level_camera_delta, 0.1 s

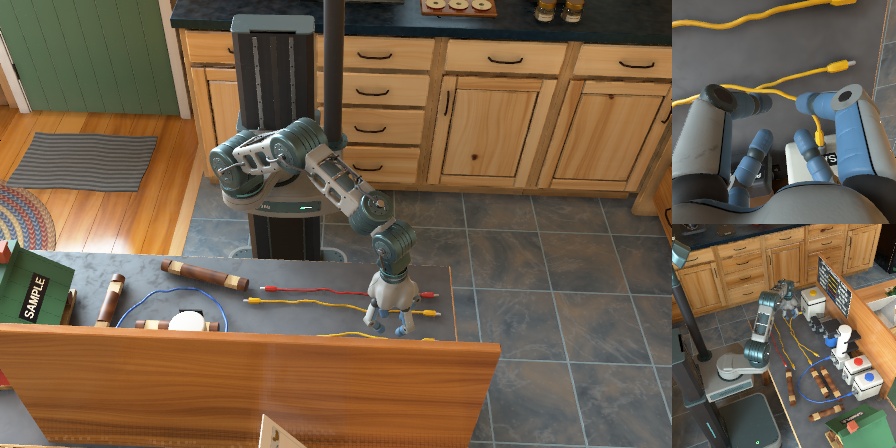R 149 1293 907, 5 100 -6, 51 -8 -85, 42, tips 0 -30 157, 30 0 157, 0 31 157, -31 0 158. Base. Camera 1401, 1 73 68, 100 -1 0

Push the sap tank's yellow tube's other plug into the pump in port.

R448498507497518498501t500499500i500500500m500500500r501500500 B500500500
